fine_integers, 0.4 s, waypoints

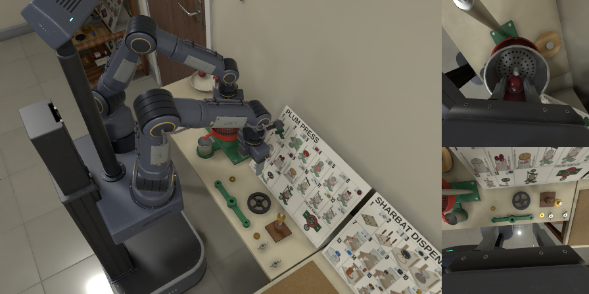R 359 -306 242, 0 0 -100, -1 -100 0, 74. L 442 -34 176, 1 0 -100, 86 -51 0, 37. Base. Camera -111 -887 1236, 33 54 -78, 85 -53 -1
35883,-30591,24182,-31410,117,-4,7434,44210,-3439,17606,27272,15540,71,3717,0,0,0

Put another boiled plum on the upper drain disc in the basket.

35883,-30613,24175,-31411,118,3,7434,44274,-3393,17536,27272,15544,75,5217,2,-7,1
